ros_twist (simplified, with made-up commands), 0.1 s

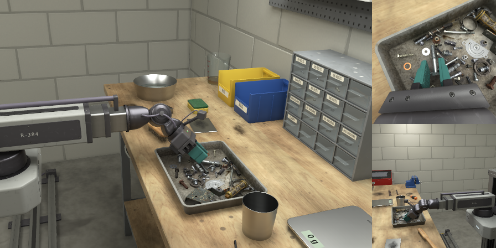R 633 -84 32, 64 -39 -66, -38 -91 17, 22. Base. Camera 233 -1078 621, 30 86 -41, 95 -32 2

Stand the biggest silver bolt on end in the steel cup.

twist: {linear: {x: 0.000, y: 0.000, z: 0.000}, angular: {x: 0.00, y: 0.00, z: 0.00}}
gripper: {position: 0.022}
cmd_vel: {linear: {x: 0.000, y: 0.000}, angular: {z: 0.00}}
